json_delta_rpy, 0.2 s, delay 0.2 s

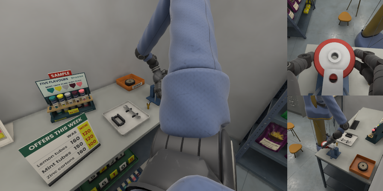R 285 -805 100, -59 19 -78, 32 95 -1, 92, tips 0 -60 177, 15 55 178, -15 55 178. Base. Head -62 34. Camera 96 -87 579, 39 -73 -56, -88 -47 0

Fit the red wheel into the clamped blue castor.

{"arm": {"position": {"x": 0.4, "y": 0.1, "z": 0.1}, "grip": 0.51}}
